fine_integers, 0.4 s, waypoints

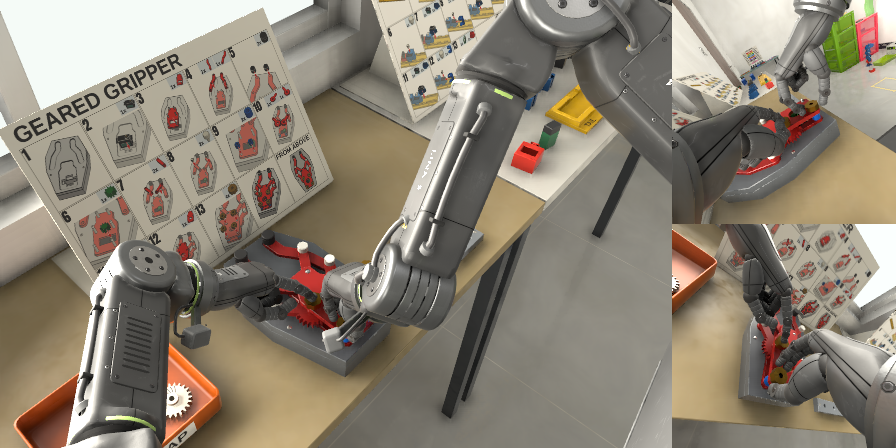R 439 -42 76, -1 -1 -100, 90 -43 0, 24, tips 12 21 104, 20 57 105, 6 57 105, -9 35 47, -18 35 42. L 513 3 65, -32 -17 -93, 14 97 -22, 0, tips 27 -65 79, 24 -93 102, 4 -33 54, -8 -31 50, -19 -31 46. Base. Camera 199 316 701, 40 -56 -72, -80 -59 1
43904,-4181,7636,26566,16714,-161,2353,1236,2089,10443,1954,5709,10523,562,5695,10525,-877,3527,4703,-1819,3490,4245,51339,256,6510,-2476,-28097,2860,0,2712,-6525,7945,2378,-9304,10203,425,-3347,5381,-829,-3120,4952,-1862,-3130,4582,0,0,0

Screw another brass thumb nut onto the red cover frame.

43840,-4290,7641,14193,28094,-138,2477,1248,2050,10445,1953,5729,10524,562,5856,10526,-877,3427,5203,-1781,3318,4732,51384,312,6125,-2439,-28141,2606,0,2704,-6520,7943,2115,-8101,10515,423,-3349,5372,-836,-3160,4884,-1802,-3113,4605,-79,8,1
